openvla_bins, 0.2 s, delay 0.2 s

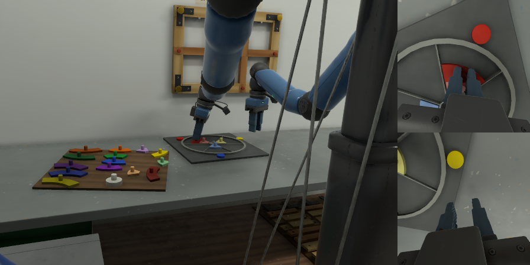R 226 -18 1404, -4 97 25, 66 -16 73, 28. L -9 16 1394, -25 93 28, 16 -24 96, 10. Base. Camera 409, 4 -97 -26

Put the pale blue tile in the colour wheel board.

128 128 128 128 128 128 77 128 128 128 128 128 128 58 128 128 128
